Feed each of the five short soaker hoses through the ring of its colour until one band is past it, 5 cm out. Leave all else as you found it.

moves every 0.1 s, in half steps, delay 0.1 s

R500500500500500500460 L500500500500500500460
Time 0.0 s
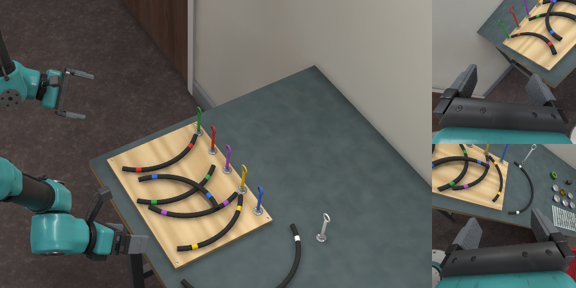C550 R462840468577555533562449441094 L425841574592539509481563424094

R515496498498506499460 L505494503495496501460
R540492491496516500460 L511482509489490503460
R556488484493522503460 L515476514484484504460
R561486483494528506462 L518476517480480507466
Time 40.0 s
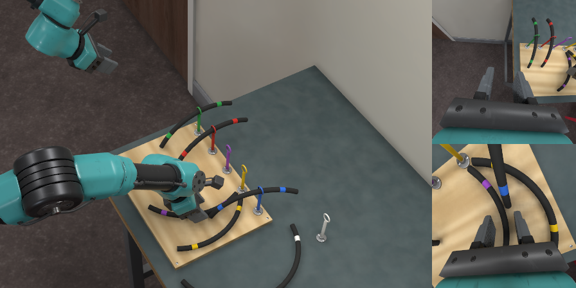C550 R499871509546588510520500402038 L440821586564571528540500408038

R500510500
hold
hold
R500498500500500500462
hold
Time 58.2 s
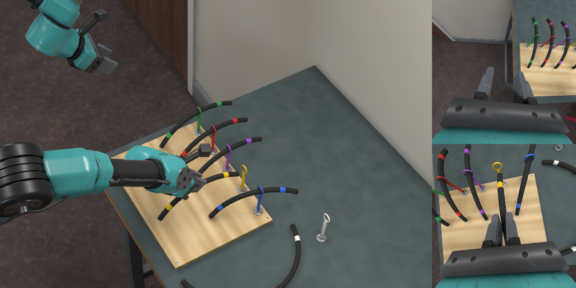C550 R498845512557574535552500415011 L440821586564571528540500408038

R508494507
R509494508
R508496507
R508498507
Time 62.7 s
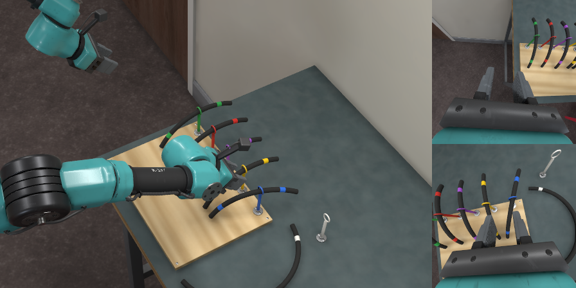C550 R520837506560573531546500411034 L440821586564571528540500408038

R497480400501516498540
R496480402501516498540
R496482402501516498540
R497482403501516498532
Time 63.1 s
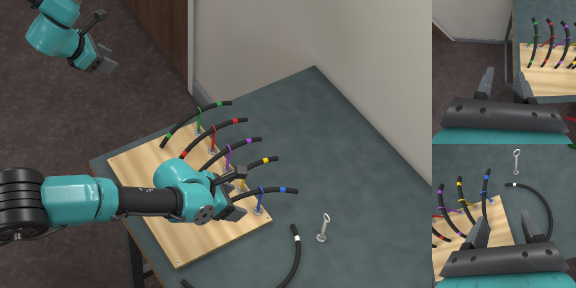C550 R519832484565572525535500406071 L440821586564571528540500408038

R497482403501514498500
R496482405499512497500
R496484416499510497500
R497488431500506500500
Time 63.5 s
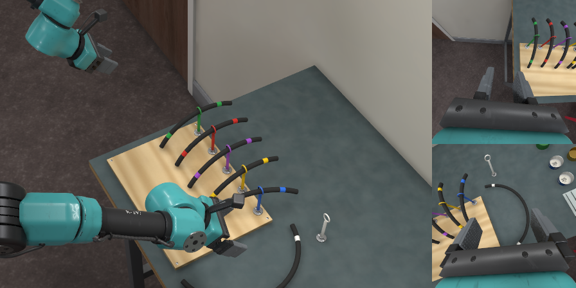C550 R518828464569570519527500404094 L440821586564571528540500408038

R497492454
R500496481
hold
hold
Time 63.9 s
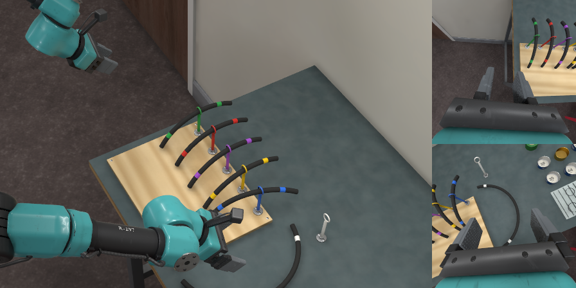C550 R517827458568571518526500403094 L440821586564571528540500408038

R500500500
hold
hold
R500500500
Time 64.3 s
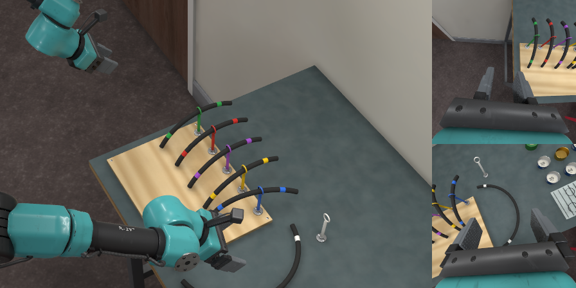C550 R517827458568571518526500403094 L440821586564571528540500408038

hold
hold
hold
hold
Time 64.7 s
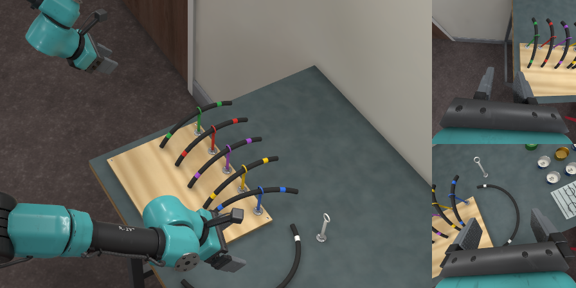C550 R517827458568571518526500403094 L440821586564571528540500408038

done
